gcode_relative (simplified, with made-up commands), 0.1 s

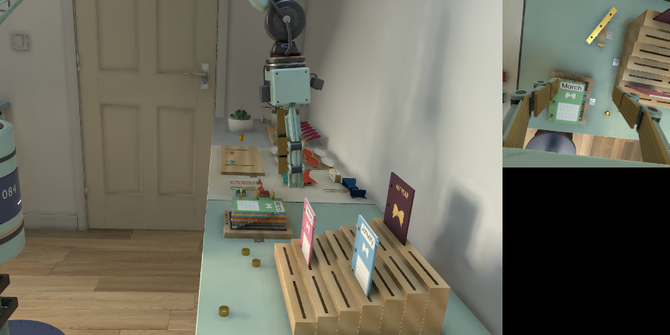R 843 -105 156, 11 -7 -99, 8 -99 8, 116. Base. Camera 701 -1068 466, 5 95 -30, 100 -3 6

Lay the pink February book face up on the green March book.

G91 G1 X-0.8 Y-9.5 Z9.1 A-0.4 B-3.8 C0.6 S115.7
